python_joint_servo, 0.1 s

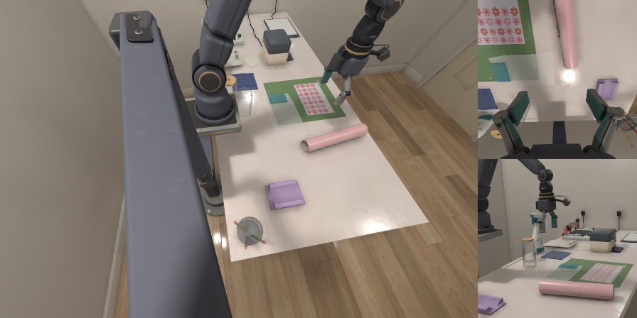R joints 1 22 0 109 0 48 -1, 499 -6 263, 0 0 -100, 0 -100 0, 96. Camera 121 -397 637, 8 46 -89, 99 -17 0
arm.servo_j([0.014, 0.390, -0.001, 1.908, 0.000, 0.843, -0.016])
arm.gripper.move(0.096)

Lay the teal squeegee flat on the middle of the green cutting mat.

arm.servo_j([-0.031, 0.392, 0.006, 1.929, -0.003, 0.820, 0.039])
